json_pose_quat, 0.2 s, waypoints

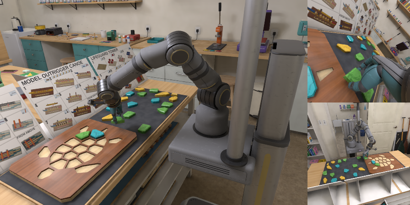R 454 113 83, 0 0 -100, 27 -96 0, 23, tips 13 14 105, 13 63 105, 6 38 53. Base. Camera -116 824 589, 43 -79 -44, -89 -46 -4
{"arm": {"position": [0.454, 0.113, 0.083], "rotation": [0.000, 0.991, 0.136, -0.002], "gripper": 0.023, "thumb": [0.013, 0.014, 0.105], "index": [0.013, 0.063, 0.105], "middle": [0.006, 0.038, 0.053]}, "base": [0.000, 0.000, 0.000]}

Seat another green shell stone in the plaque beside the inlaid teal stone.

{"arm": {"position": [0.459, 0.179, 0.083], "rotation": [0.002, 0.823, 0.568, -0.002], "gripper": 0.009, "thumb": [0.014, 0.029, 0.102], "index": [0.015, 0.048, 0.102]}}
